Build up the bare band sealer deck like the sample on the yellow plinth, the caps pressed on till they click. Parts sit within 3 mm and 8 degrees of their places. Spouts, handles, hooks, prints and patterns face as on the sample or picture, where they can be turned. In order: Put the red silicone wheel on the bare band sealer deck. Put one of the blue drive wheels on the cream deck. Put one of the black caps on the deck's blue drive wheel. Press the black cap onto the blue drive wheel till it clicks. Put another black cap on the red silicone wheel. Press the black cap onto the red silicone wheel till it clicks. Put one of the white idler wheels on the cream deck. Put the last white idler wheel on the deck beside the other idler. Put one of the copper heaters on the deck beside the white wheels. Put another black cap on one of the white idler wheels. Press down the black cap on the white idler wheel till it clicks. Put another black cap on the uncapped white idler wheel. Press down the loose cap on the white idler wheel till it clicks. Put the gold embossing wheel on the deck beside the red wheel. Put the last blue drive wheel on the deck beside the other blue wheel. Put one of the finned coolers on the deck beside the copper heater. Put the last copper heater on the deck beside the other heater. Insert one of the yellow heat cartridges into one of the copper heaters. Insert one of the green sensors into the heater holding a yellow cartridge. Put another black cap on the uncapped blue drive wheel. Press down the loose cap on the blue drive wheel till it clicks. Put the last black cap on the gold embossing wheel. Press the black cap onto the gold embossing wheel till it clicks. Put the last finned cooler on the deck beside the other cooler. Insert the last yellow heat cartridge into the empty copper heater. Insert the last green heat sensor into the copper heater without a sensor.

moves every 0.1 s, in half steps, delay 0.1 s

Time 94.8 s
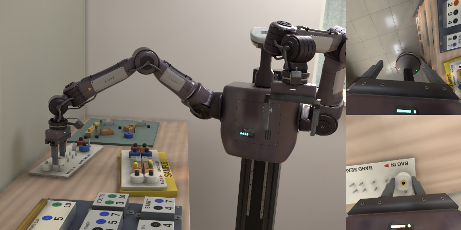C513 R400629595500600500480500402044e478530614 L583564499500600500407500537110e634505557

R504512502
R504520502
R504524502
R504520502
R504514502500500500510
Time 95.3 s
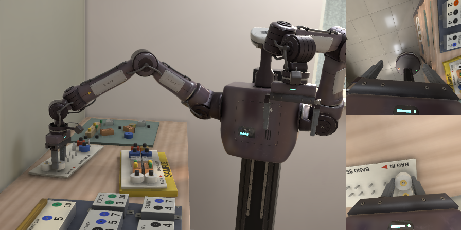C513 R400634595500600500480500402044e477532613 L583564499500600500407500537110e634505557

R504508502
hold
hold
hold
hold
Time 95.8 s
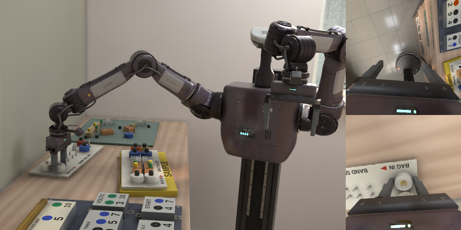C513 R400635595500600500480500402054e477533613 L583564499500600500407500537110e634505557

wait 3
R502484502
R502470502
R504452502
R504440506500500500521
R508438528500502500500
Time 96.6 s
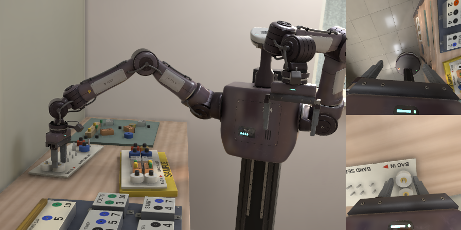C513 R400630595500600500480500402054e478531614 L583564499500600500407500537110e634505557

R511444557500506500500e519468517
R517460583500514500500
R520476599500518500500
R520490605500520500500
R520496605500522500500
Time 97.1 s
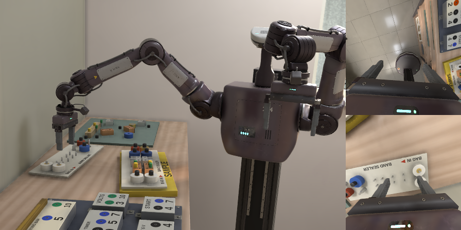C513 R403618612500600500471500404075e484521621 L583564499500600500407500537110e634505557

R520498605500522498500
R520498605502522500500
R520498605502522500500
R520496605500522500500
R520498607500522500500
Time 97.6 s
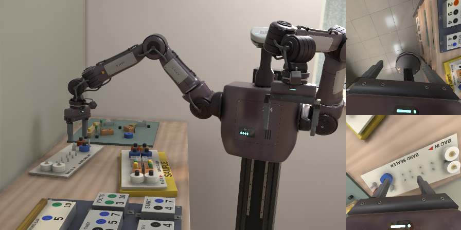C513 R408617641500600500452500412075e487517632 L583564499500600500407500537110e634505557

R520498607502522500500e500506532
R520498605502522500500e498508532
R520498603500522500500e498510538
R520498605500522500500
R520498607500522500500
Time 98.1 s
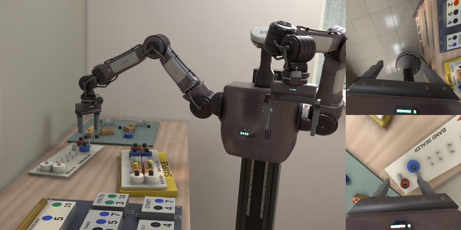C513 R413617670500600500435500424075e488518644 L583564499500600500407500537110e634505557

R520498605500522500500
R520498605502524500500
R520498605502522500500
R518498605500522500500
R518500605500522500500
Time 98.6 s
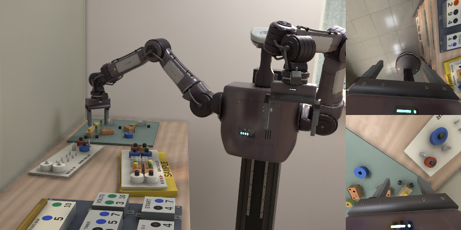C513 R418617699500600500420500440075e488523657 L583564499500600500407500537110e633505557

R520506603502520502500
R520516593502516502500
R517522577500510500500
R509526550
R505524524
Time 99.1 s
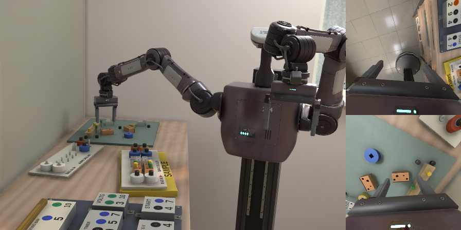C513 R422621725500600500411500454075e488534671 L583564499500600500407500537110e633505557

R502512508
hold
R504498500
hold
R502500502
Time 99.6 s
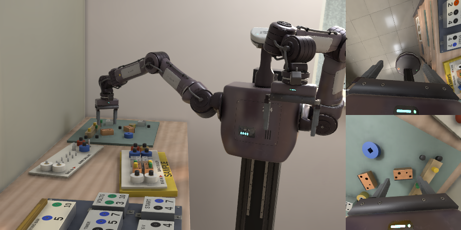C513 R423624728500600500411500455075e487537673 L583564499500600500407500537110e633505557

R502510502
R504522500
R504536500
R504544500
R504538500
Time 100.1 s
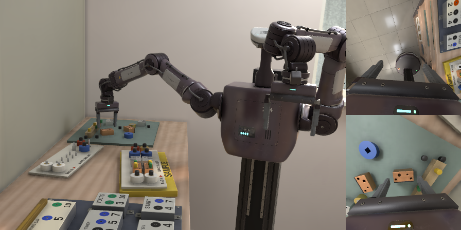C513 R423629728500600500411500454075e486539674 L583564499500600500407500537110e633505557

R502526500
R502512502
hold
hold
R504498500500500500460
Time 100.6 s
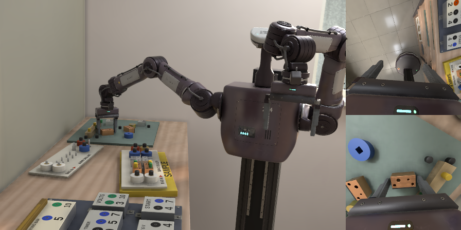C513 R423636728500600500411500454075e485542675 L583564499500600500407500537110e633505557

R502498500500500500460
R502498502500500500460
R502500502500500500460
R504500502500500500460
R504500500500500500490
R504500500500500500490
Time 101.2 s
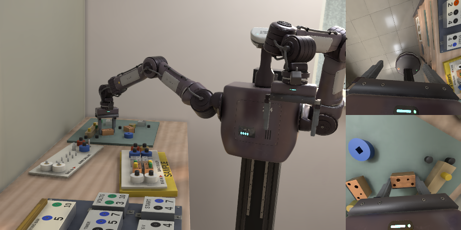C513 R423635728500600500411500454060e485542675 L583564499500600500407500537110e633505557

R504500500500500500490
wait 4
R504486502
R504472502
R502448502
R502432498
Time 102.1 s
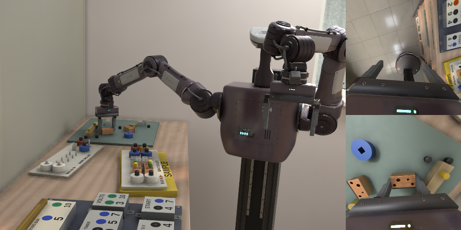C513 R423633728501600500411501454060e486541675 L583564500500600500407500537110e633506557

R499422484500498502500
R496428462500496502500
R490448432500488500500
R484468409498478500500
R482482397498474500500
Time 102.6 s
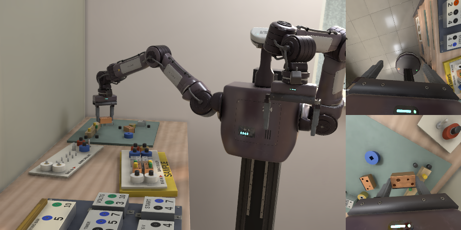C513 R421617717500600500414500448060e488530668 L583564499500600500407500537110e633505557

R484488395500474500500
R484492397500472500500e489478443
R484492397498472500500
R484494397498474500500
R484494395498474500500
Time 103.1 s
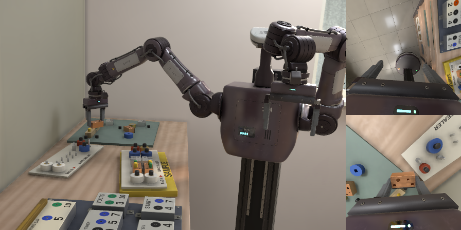C513 R415616687500600500431500428060e487521652 L583564499500600500407500537110e634505557

R482494397500472500500
R482492397500472500500
R482492395498472502500
R484494395498472500500
R484492397500474500500
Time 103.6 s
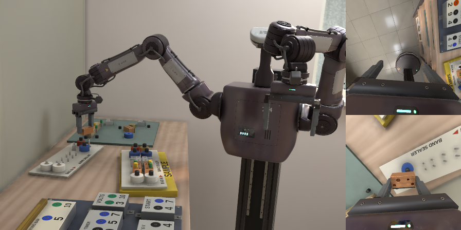C513 R409616658500600500452500412060e487518639 L583564499500600500407500537110e634505557

R482492397500474500500
R482494397498472500500
R484496397498474500500
R484504399498476502500
R484514405500480502500e479526455
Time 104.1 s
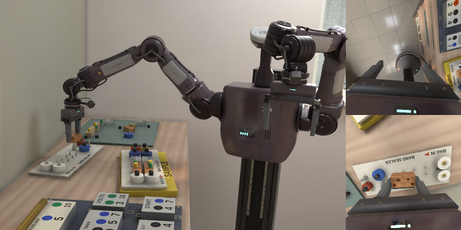C513 R404617629501600500476500403060e485519628 L583564499500600500407500537110e634505557

R490528432500488500500e476532463
R496540460498494500500
R501538486
R502524500
R504508504
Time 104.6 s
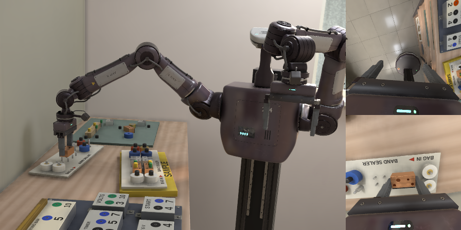C513 R401627615500600500484500401060e480526620 L583564499500600500407500537110e634505557

R504496502
hold
hold
R504504502
R504512502
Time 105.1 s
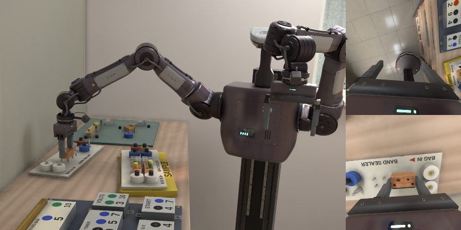C513 R401628615500600500484500401060e480527620 L583564499500600500407500537110e634505557

R504512502
R502504500
R504502500
R504500500
R504498502
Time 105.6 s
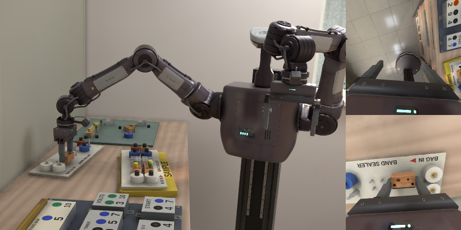C513 R401632615500600500484500401060e478528620 L583564499500600500407500537110e634505557

hold
hold
hold
R504498500
R504504500
R504508502
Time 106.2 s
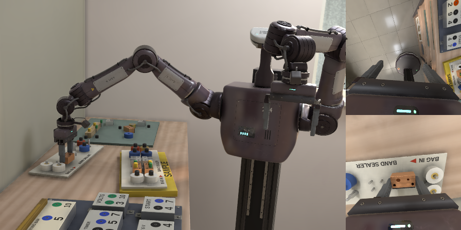C513 R401634615500600500484500401060e478529620 L583564499500600500407500537110e634505557

R502510502500500500510
R502504502500500500509
R504498502
R504498502
hold
